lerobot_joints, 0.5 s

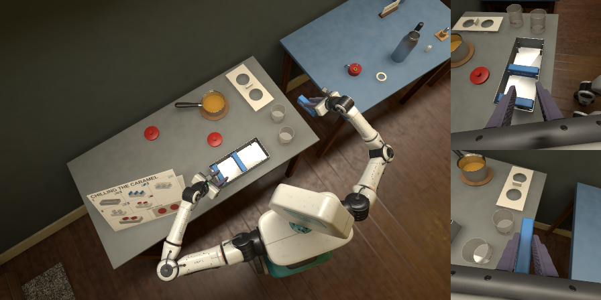R joints 60 52 -33 98 -112 86 8, 603 -301 222, 57 23 -79, 38 -93 0, 27. L joints 40 90 -34 129 -70 57 -24, 402 235 185, 34 -56 -75, -85 -52 0, 42. Torso joints 385. Base. Camera 13 225 1630, 33 -3 -94, -32 -94 -8
{"right_j1.pos": 60.4, "right_j2.pos": 52.2, "right_j3.pos": -33.3, "right_j4.pos": 98.0, "right_j5.pos": -112.0, "right_j6.pos": 85.7, "right_j7.pos": 8.4, "right_grip.pos": 21, "left_j1.pos": 40.5, "left_j2.pos": 90.4, "left_j3.pos": -34.0, "left_j4.pos": 128.7, "left_j5.pos": -69.8, "left_j6.pos": 56.6, "left_j7.pos": -24.2, "left_grip.pos": 33, "t1.pos": 384.6, "forward.pos": 0.0, "left.pos": 0.0, "turn_left.pos": 0.0}

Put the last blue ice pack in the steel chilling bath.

{"right_j1.pos": 60.7, "right_j2.pos": 51.9, "right_j3.pos": -33.5, "right_j4.pos": 98.2, "right_j5.pos": -112.2, "right_j6.pos": 86.0, "right_j7.pos": 8.7, "right_grip.pos": 13, "left_j1.pos": 40.3, "left_j2.pos": 91.0, "left_j3.pos": -34.1, "left_j4.pos": 128.8, "left_j5.pos": -69.3, "left_j6.pos": 56.0, "left_j7.pos": -24.7, "left_grip.pos": 33, "t1.pos": 384.6, "forward.pos": -17.5, "left.pos": 1.7, "turn_left.pos": -7.0}
